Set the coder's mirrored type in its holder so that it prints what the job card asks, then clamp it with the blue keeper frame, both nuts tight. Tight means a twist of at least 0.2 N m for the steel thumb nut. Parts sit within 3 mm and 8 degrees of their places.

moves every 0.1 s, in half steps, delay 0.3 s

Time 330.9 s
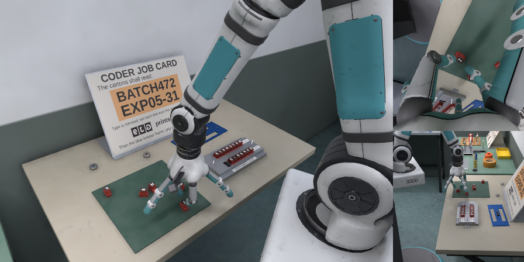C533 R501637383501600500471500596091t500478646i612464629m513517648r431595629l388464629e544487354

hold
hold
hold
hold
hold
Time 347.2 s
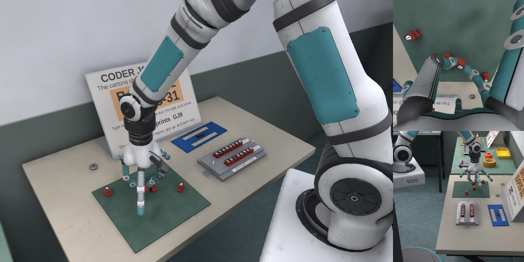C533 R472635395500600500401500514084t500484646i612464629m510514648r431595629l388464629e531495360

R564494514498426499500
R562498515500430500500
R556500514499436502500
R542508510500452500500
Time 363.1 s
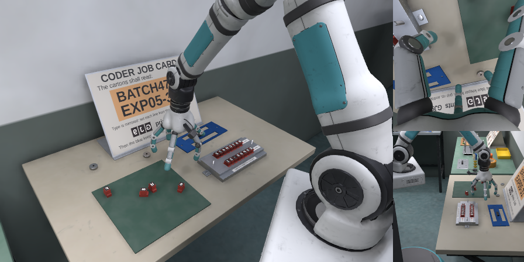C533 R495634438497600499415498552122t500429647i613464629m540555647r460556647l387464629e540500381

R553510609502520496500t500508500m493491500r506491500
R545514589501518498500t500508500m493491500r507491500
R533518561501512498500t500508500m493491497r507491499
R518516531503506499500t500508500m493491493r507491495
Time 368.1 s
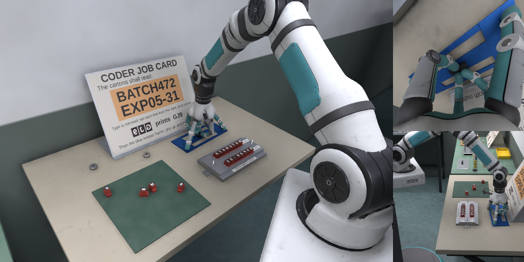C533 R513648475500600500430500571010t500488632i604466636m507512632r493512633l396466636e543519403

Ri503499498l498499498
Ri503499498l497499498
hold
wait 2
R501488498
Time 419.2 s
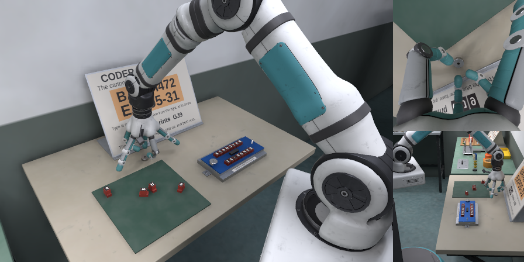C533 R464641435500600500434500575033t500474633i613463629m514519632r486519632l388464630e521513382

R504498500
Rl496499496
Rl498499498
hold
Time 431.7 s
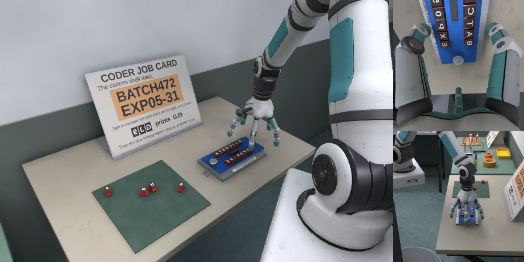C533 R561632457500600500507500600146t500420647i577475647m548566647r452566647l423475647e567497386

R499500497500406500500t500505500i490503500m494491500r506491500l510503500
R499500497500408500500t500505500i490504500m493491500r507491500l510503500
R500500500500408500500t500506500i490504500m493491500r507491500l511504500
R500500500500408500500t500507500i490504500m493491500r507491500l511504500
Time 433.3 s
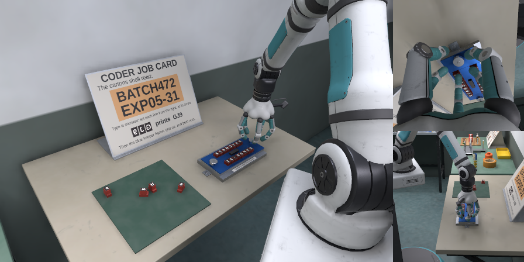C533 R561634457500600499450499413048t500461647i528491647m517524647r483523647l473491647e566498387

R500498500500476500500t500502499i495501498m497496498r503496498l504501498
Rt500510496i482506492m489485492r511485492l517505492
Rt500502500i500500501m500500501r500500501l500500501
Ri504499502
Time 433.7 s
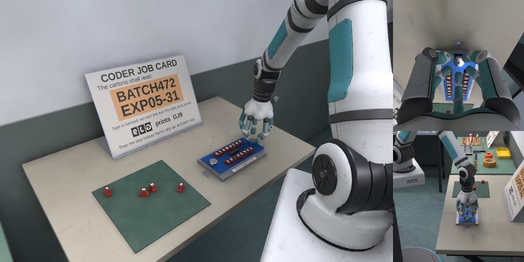C533 R560634457500600500485500401033t500473646i523492646m514519646r486519646l478493646e566498387

Rt500498501i504499502m503504502r497504502l496499502
Rt500501501i504499501m503503501r497503501l496499501
hold
hold
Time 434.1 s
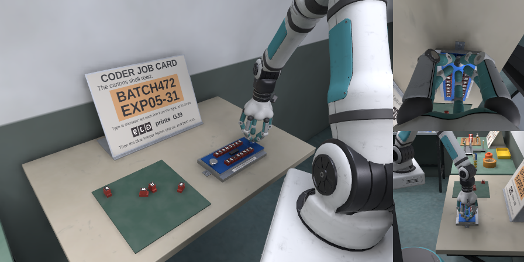C533 R560634457500600500485500401028t500475646i520494646m512517646r488517646l480494646e566498387

R502506496
R502514496
R502516496
R501512498
R501506498
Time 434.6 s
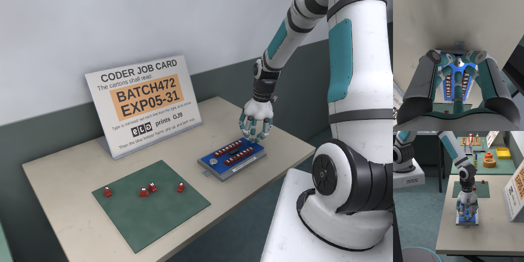C533 R561635457500600500485500401030t500476647i522493646m514518646r486518646l478493646e566498388

hold
hold
Rt500502500i499500500m499500500r501500500l501500500
Rt500505500i496501500m497497500r503497500l504501500
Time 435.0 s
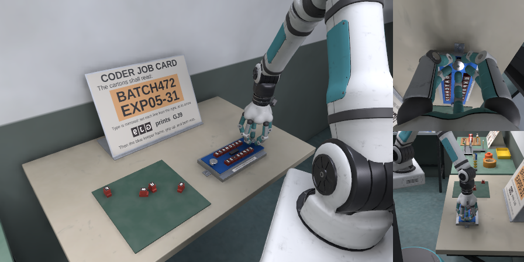C533 R561637457500600500485500401030t500477647i522493646m514518646r486518646l478493646e566499389

Rt500505500
Rt500505500i496501500m497496500r503496500l504501500
Rt500500499i496501500m497496500r503496500l504501500
Rt500502499i499500500m500499500r500499500l501500500
Rt500513493i486505491m491488491r509487491l515505491
Rt500523487i472509480m483477480r517476480l528509480
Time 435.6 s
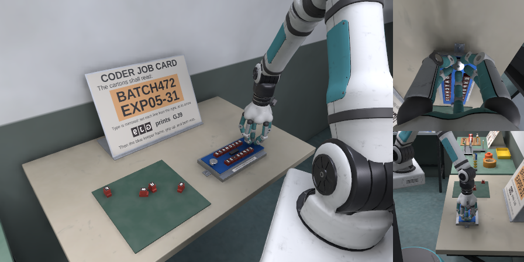C533 R561637457500600500485500401023t500480647i519494647m511516647r488516647l481494647e566499389

Rt500529480i465512470m478470470r522469469l536512469
Rt500521485i470509476m482475476r518474475l529510476
R501504498500508500500t500521485i470510475m481474475r519474474l530511475
R501504498500544500500t500522484i469510474m481474474r519473473l531511474
R501504498500582500500i468510473m480473473l532511473
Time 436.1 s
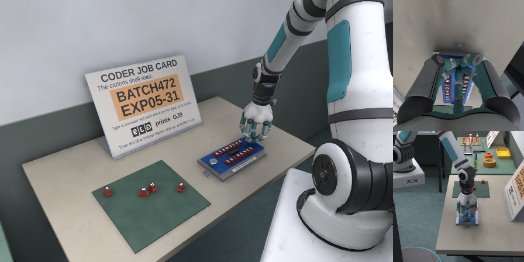C533 R561637457500600500485500401012t500487644i515495644m509512644r491513645l486495644e566499389

R501504498500600500500
R501504498500604500500
R501504498498606499500
R501504498498606499500
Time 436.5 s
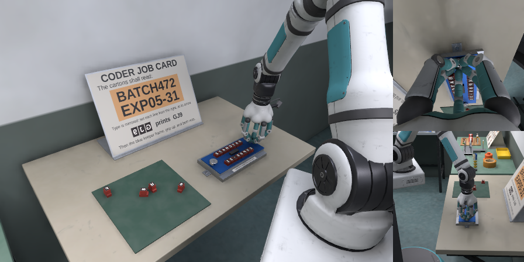C533 R561637457500600500447500415012t500487644i515495644m509512644r491513645l486495644e566499388

R501504498500604500500
R501504498500604500500
R501504498500606500500
R501504498500606500500
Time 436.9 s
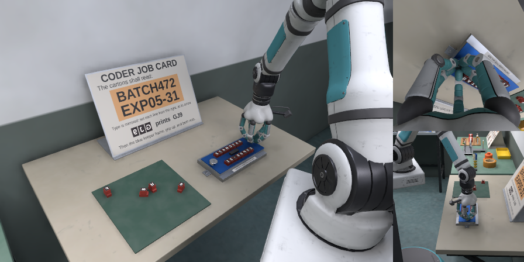C533 R561637457500600500403500476012t500487644i515495644m509512644r491513645l486495644e566499389

R501504498500606500500
R501504498500606500500
R501504498500604500500
R501504498500604500500
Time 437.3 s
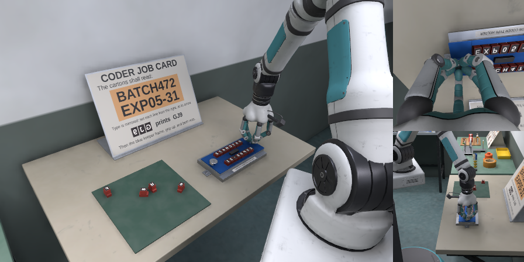C533 R560637457500600500414500551013t500487644i515495644m509512644r491513645l485495645e566499388

R501504498499606502500
R502504496499606502500
R502504496500606500500
R502504496500606500500
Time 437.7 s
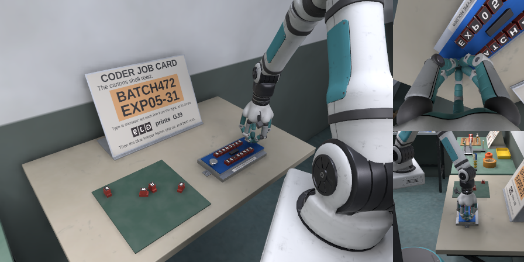C533 R560637457500600500474500597013t500487644i515495644m509512644r491513645l485495645e566499389

R501504498500604500500
R501504498500604500500
R501504498500606500500
R502504496500606500500
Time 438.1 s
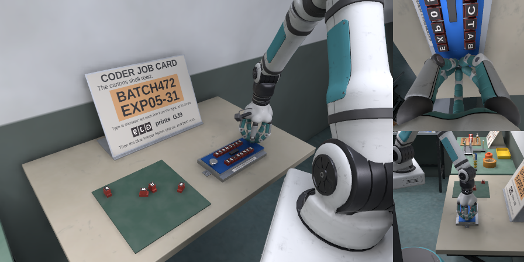C533 R561637457500600500550500587013t500487644i515495644m509512644r492513645l485495645e566499389

R502504496500606500500
R501504498500606500500
R501504498500604500500
R501504498500604500500
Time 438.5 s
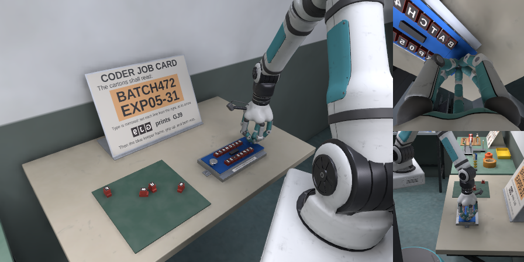C533 R561637457500600500598500518013t500487644i515495644m509512644r492513645l485495645e566499389

R501504498500606500500
R501504498500606500500
R501504498500606500500
R501504498500596500500
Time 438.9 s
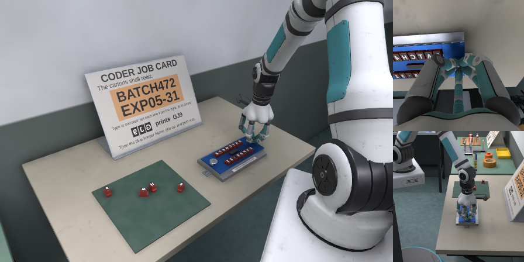C533 R561637457500600500588500453013t500487644i515495644m509512644r491513645l485495645e566499389

R501504498500558500500
hold
hold
hold
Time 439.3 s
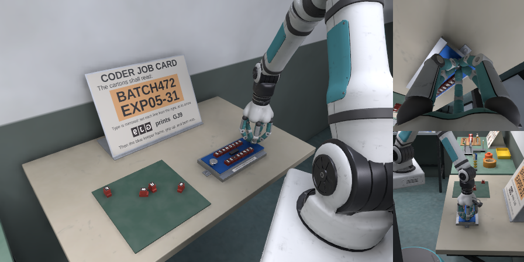C533 R561637457500600500536500407013t500487644i515495644m509512644r491513645l485495645e566499389

R501500498t500519486i472509477m482476477r517475477l528510477
R501496498t500507495i486505490m491488490r509487490l515505490
R501490498t500494501i502499500m501502500r498502500l498500500
R501486498500494500500t500490503i508498502m505507502r495506502l492498502
R501484498502458501500t500488503i509497502m506509502r494508502l491498502
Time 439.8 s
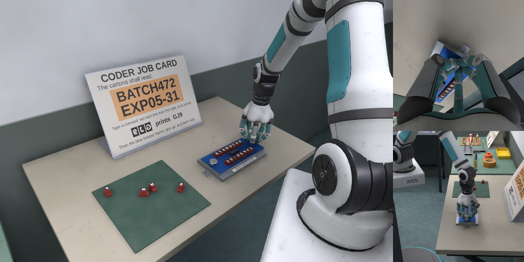C533 R561637457500600500533500406013t500487644i515495644m509512644r491513645l485495645e566499389

R499492497502420501500t500493502i507498502m505507502r495506502l493498502
R499500497500400500500t500498500i503499501m502502501r498502501l498499501
R501500498500396500500
R501500498500396500500
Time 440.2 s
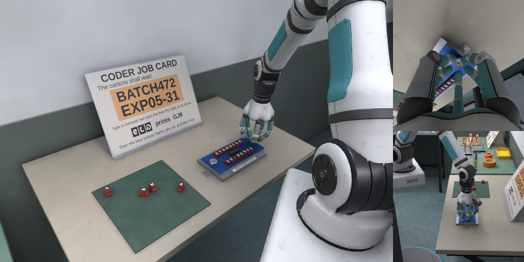C533 R561635457500600500560500420031t500476647i522493646m514519646r486519646l478493646e567498387

R501498498500396500500i499500500m499500500
R501498498500396500500
R501498498500396500500
R501500498500396500500
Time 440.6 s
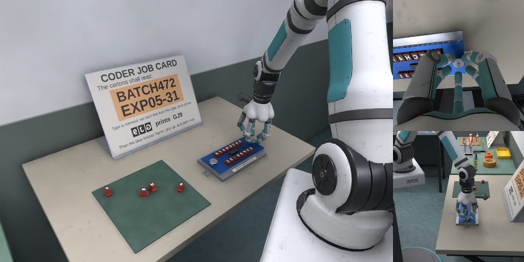C533 R561635457500600500599500485032t500476646i523493647m514519647r486519647l478492647e566498388

R499500497500398500500
R501498498500398500500
R501498498500396500500
R501498498500396500500
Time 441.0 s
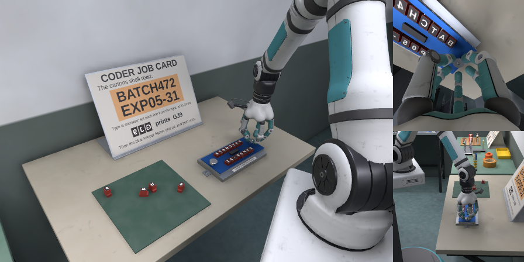C533 R561635457500600500581500558031t500476646i522493646m514519647r486519647l478492647e566498388

R499498497500396500500
R501498498500396500500
R501498498500396500500
R500498500500396500500
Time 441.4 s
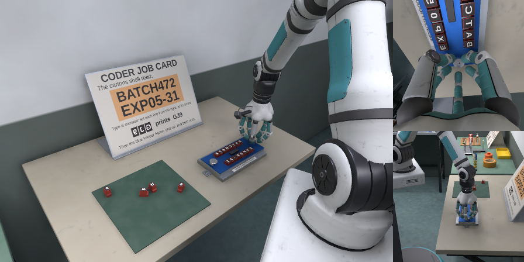C533 R561635457500600500517500599031t500476646i522493646m514519647r486519647l478492647e566498387

R500498500500396500500
R501500498500396500500
R499500497500398500500
R499498497500398500500
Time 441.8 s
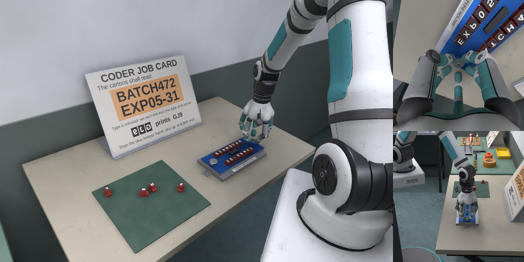C533 R561635457500600500443500582031t500476646i522493646m514519647r486519647l478492647e566498387

R501498498500396500500
R501498498500396500500
R501500498500396500500
R501500498500396500500
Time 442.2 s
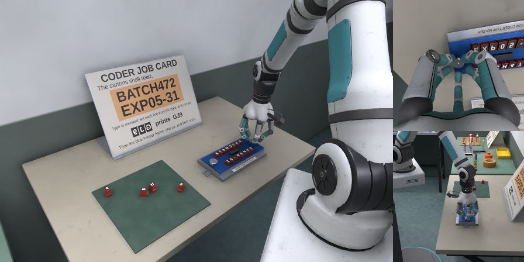C533 R561635457500600500402500519031t500476646i522493646m514519647r486519647l478492647e566498388

R501502498500396500500
R501504498500396500500
R499506497502396501500
R499506497502398501500
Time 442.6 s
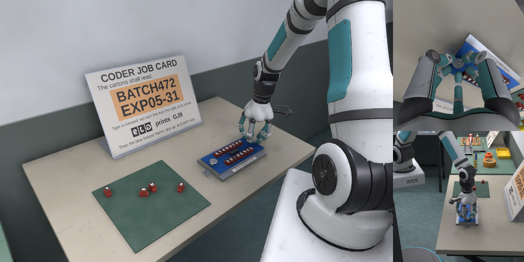C533 R561635457500600500417500445031t500476646i522493646m514519647r486519647l478492647e566498388

R501506498500408500500
R500502500500444500500
R501500498500480500500
R501498498
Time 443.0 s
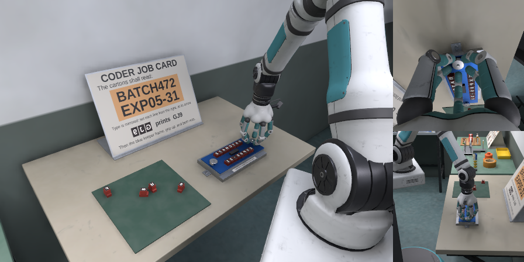C533 R561637457500600500476500403031t500476646i522493646m514519647r486519647l478492647e566499389

hold
Rt500501500i498501500m499498500r502498500l502501500
Rt500504500i496502500m497496500r503496500l505502500
R501500498t500504500i496502500r503495500l505502500
Rt500504500i495501500m497496500r504495500l506502500
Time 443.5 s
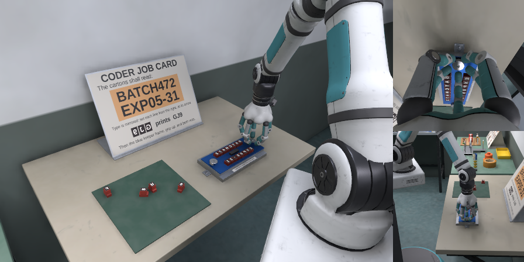C533 R561637457500600500485500401031t500476646i522493646m514519647r486519647l478492647e566499389

R501500498500510500500t500504500i495501500m497496500r501499499l501500499
R501500498500546500500t500501500i499500500m500499500r502498499l503501499
R501500498500584500500t500511494i484506490m490486490r511484489l518506489
R499500497500602500500t500521487i471510478m482475478r519472478l532510478
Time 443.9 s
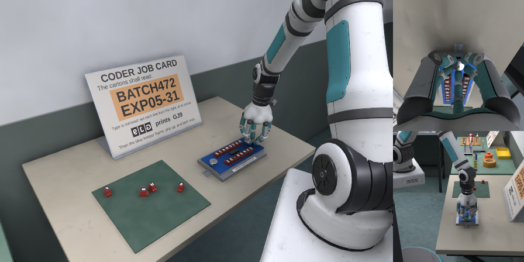C533 R561637457500600500484500401023t500480647i519494647m511516647r489516648l481494648e566499389

R501500498500604500500t500527481i464512469m477469469r523467468l539512468
R501504498500604500500t500518487i470510476m481475476r518473475l531510475
R503504499500606500500t500519486i469510474m480475474r519472473l532511473
R503504499500606500500t500520485i468511473m480474473r519472472l533511472
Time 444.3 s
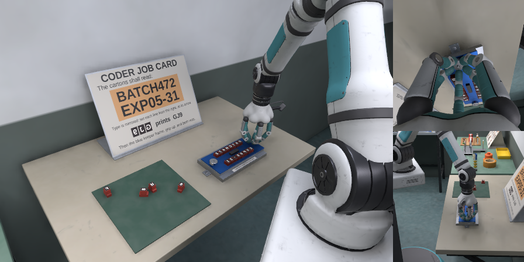C533 R560637457500600500430500428012t500486644i514495645m509511645r493512645l486495645e566499389

R501504498498604499500t500521485i467511472m479473472r520471471l534511471
R502504496498604499500
R502504496500604500500
R502504496500604500500
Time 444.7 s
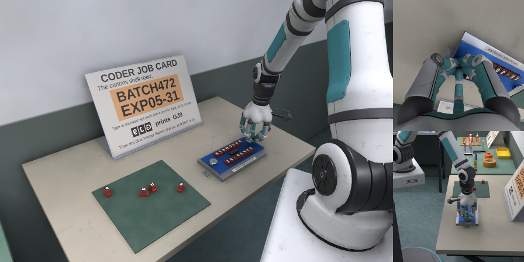C533 R560637457499600500400499498012t500486644i514495645m509511645r493512645l486495645e566499389

R502504496498604499500
R502504496498604499500
R502504496500604500500
R502504496500604500500
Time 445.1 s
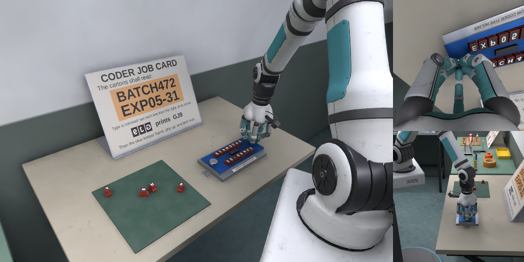C533 R560637457500600500427499568012t500486644i515495645m510511645r493512645l486496645e566499389

R502504496500606500500
R500504496498606499500
R500504496498604499500
R500504496500604500500
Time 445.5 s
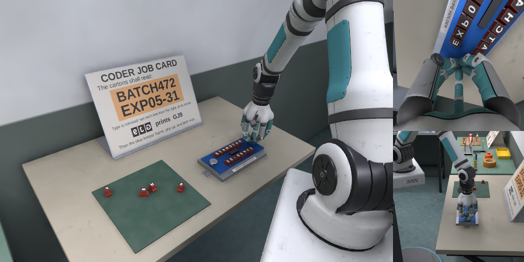C533 R561637457500600500496500600012t500486644i515495645m510511645r493512645l486496645e566499389

R500504496500604500500
R499504497500604500500
R499504497500604500500
R499504497500604500500
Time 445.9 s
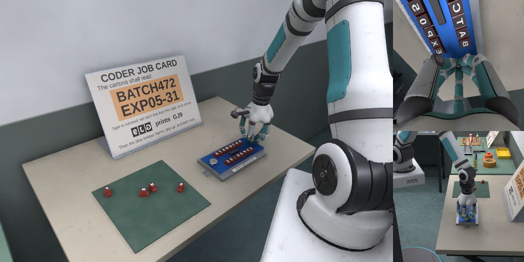C533 R561637457500600500567500574012t500486644i515495645m510511645r493513645l486496645e566499389

R499504497499604502500
R499504497499604502500
R499504497500606500500
R499504497500606500500
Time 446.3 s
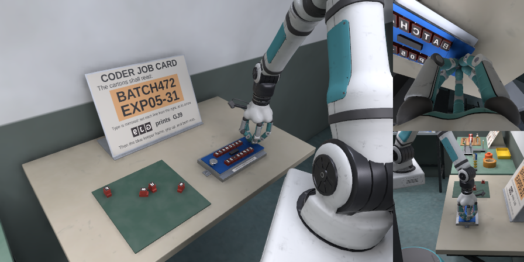C533 R561637457500600500600500506012t500486644i515495645m510511645r493513645l486496645e566499389

R501504498500604500500
R500504500500604500500
R500504500500592500500
R500504500500552500500
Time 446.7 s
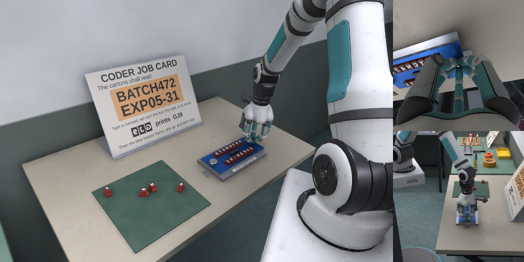C533 R561637457500600500569500427012t500486644i515495645m510511645r493512645l486495645e566499389

R500504500500516500500
hold
hold
R501500498t500520485i468511473m480474473r519472472l533511472
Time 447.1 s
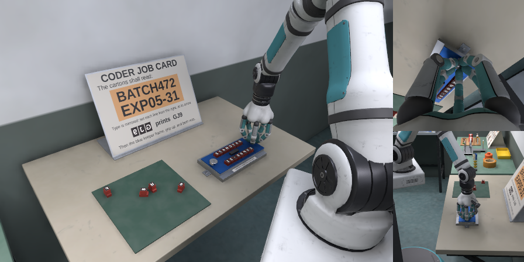C533 R561637457500600500533500406012t500486644i515495645m510511645r493512645l486495645e566499389

R501496498t500512492i478508484m486483484r513480483l523507483
R501492498t500499499i496502496m497498496r501496496l504501496
R501486498500494500500t500491502i507498501m504507501r494506501l493498501
R500486500502458501500t500490503i508498501m505509502r493508501l491497501
R500490500502418501500i509498502l491497502
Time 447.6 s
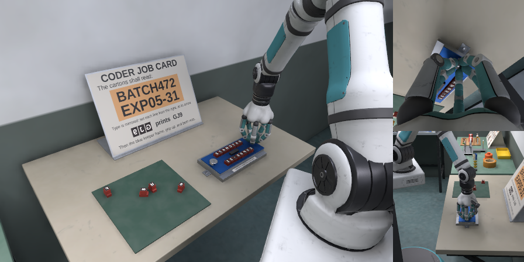C533 R561637457500600500533500406012t500486644i515495645m510511645r493512645l486495645e566499389

R502498496500400500500i504499501r497504501l496499501
R501500498500396500500m500501501r499501501
R501500498500396500500
R501498498500396500500
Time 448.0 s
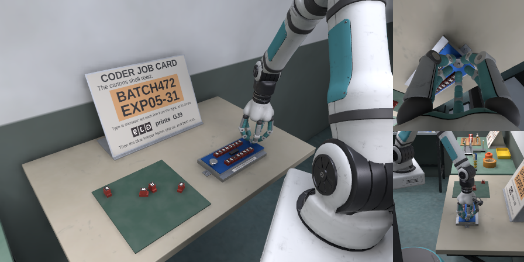C533 R561635457500600500567500426031t500476647i522493646m514519646r486519646l478493646e567498388

R499498497500396500500t500501500
R499498497500398500500
R501500498500398500500
R501500498500396500500
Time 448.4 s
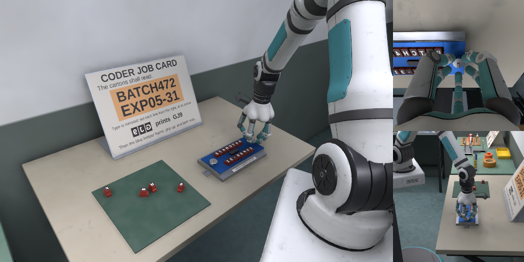C533 R561635457500600500600500495032t500476647i523493646m514519647r486520647l477493646e566498388

R501498498500396500500
R501498498500396500500
R501498498500396500500
R501498498500396500500
